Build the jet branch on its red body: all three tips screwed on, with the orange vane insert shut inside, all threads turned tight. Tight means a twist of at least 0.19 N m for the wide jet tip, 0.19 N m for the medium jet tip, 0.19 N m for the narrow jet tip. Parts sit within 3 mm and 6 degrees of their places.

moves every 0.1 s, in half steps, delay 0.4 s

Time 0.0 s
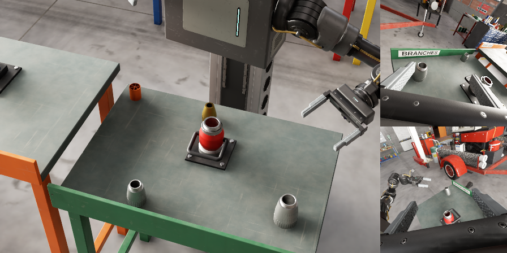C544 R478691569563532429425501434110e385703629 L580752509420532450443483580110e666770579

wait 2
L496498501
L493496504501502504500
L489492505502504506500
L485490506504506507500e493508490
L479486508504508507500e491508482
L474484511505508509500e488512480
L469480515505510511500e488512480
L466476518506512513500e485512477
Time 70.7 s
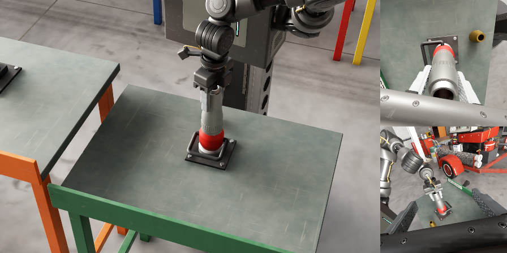C544 R453689579563532429425501434110e376714653 L515759542500600500576500565050e575665541

L500500500500610500500
L498500501500576500500
hold
hold
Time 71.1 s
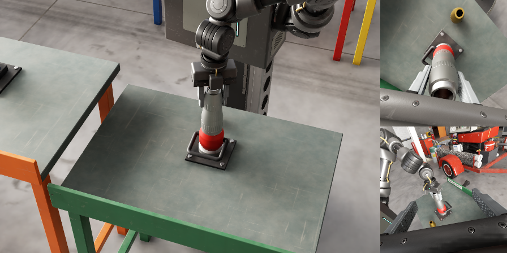C544 R453689579563532429425501434110e376714652 L516759542500600500600500496050e575664542

hold
hold
L498500501500504500519
hold
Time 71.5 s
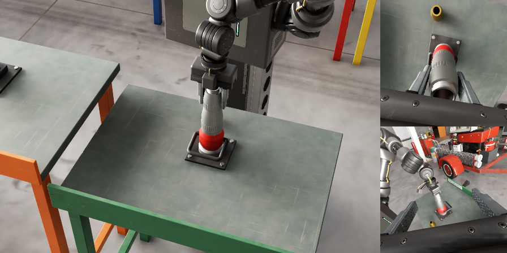C544 R453689579563532429425501434110e376714652 L516759542500600500594500465049e575663543

hold
hold
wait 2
L502490499500490500500
L502474499500474500500
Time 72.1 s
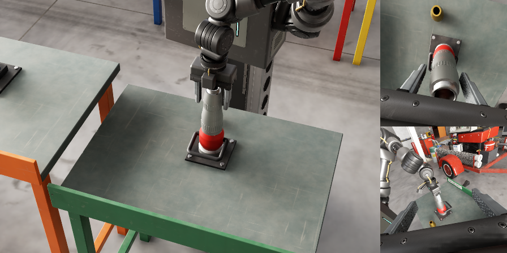C544 R453689579563532429425501434110e376714653 L515759542500600500593500463068e574663543

L500446500498444501500
L500418500500412500500
L501406510500388500500e523466539
L501410525500378500500e520468540
L500432552500376500500e514486519
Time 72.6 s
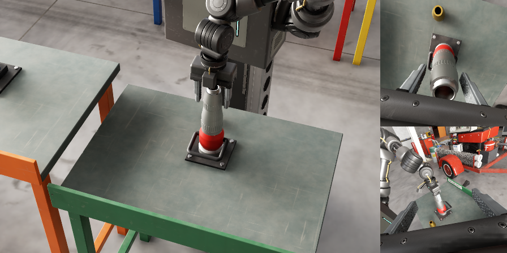C544 R453689579563532429425501434110e376714653 L515756542500600500597500474068e576661545

L499456577500378500500e505504495
L501478591500380500500
L501492593502382499500
L503502591502384499500
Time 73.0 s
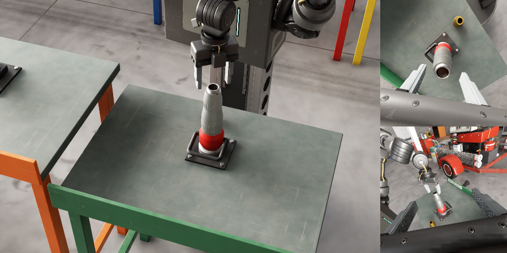C544 R453689579563532429425501434110e376714652 L515738545500600500588500548068e580656551

L501518579502382499500
L499536565500380500500e474510491
L498558546501378502500e467518480
L500578531502376501500e461528472
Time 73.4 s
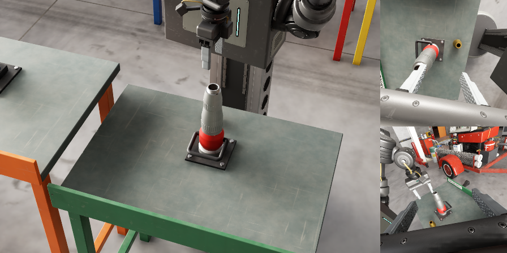C544 R453689579563532429425501434110e376714652 L515734562500600500526500597068e579657550

L500594516502376501500e452538462
L502606506502374499500e444546462
L500610500502376499500e438552464
L500612500500376500500e434556467
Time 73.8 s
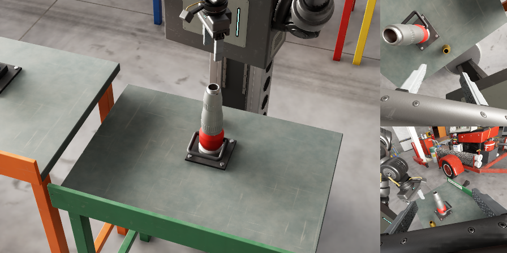C544 R453689579563532429425501434110e376714652 L515742574500600499447501585068e572660547

L500606500500380500500e434558471
L500596500500392500500e439554476
L500568500501422502500
L500540500501452502500
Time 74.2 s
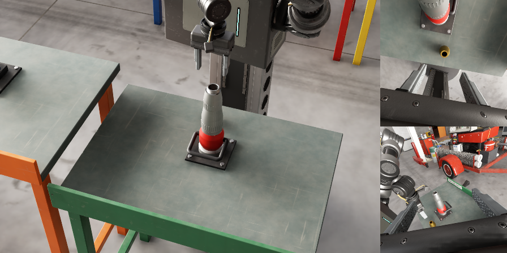C544 R453689579563532429425501434110e376714652 L515763575500600500401500516068e560670539

L502516501
L502504499500494500500
hold
hold
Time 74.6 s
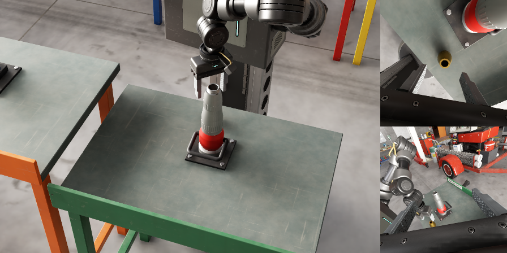C544 R453689579563532429425501434110e376714652 L515780575500600500412500453068e551679536

L500502500
L500518500
L498538501
L498562499
L495578497
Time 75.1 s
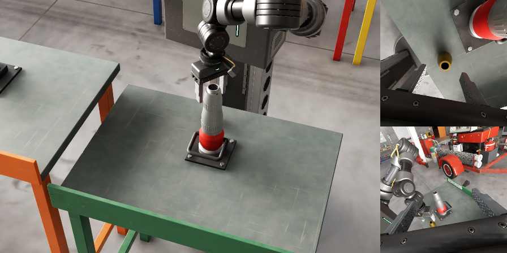C544 R453689579563532429425501434110e376714652 L516782575500600500415500448068e551679535

L498578499
L499562498498500501500
L500542500
L500526500500500500460
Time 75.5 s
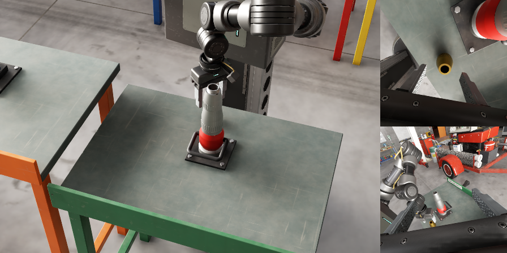C544 R453689579563532429425501434110e376714652 L515790575500600500415500448068e544689532

L500512500500500500460
L500504500500500500460
L500500500500500500460e497492505
L500500500500500500460e499492504
